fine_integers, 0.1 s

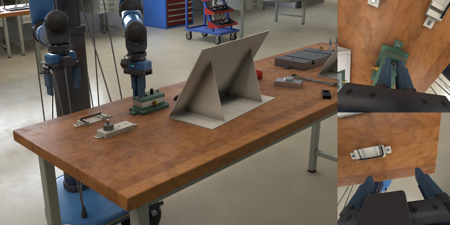R 400 -337 131, 0 0 -100, 0 -100 0, 94. L 494 -87 74, 0 0 -100, -98 -18 0, 15. Base. Camera 1734 -1095 571, -69 64 -34, 69 73 -3
40024,-33680,13091,31407,44,57,9400,49448,-8698,7408,-24142,20038,-24,1469,0,0,0

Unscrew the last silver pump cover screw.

40009,-33681,13111,31407,44,61,9400,49464,-8704,7377,-18691,25207,-36,1468,-6,-6,-1
